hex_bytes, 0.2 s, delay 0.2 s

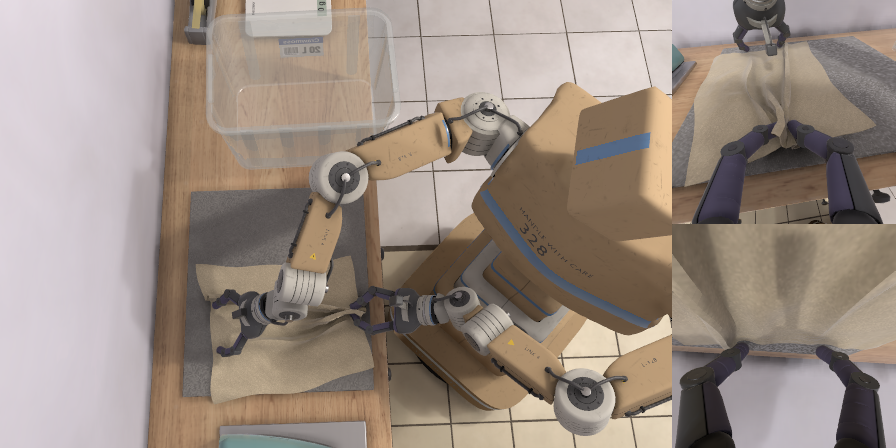R -240 1296 208, -68 72 -11, 16 0 -99, 79, tips 0 -49 146, 0 46 147. L 47 1288 240, -88 47 7, 8 1 100, 0, tips 0 11 145, 0 -6 143. Camera 1328, 0 95 32, 100 0 0

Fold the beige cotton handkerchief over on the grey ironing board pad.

81C7E880E7F58027F573F8008287FF8007E77FE800800800800800800FFF800800800800800800
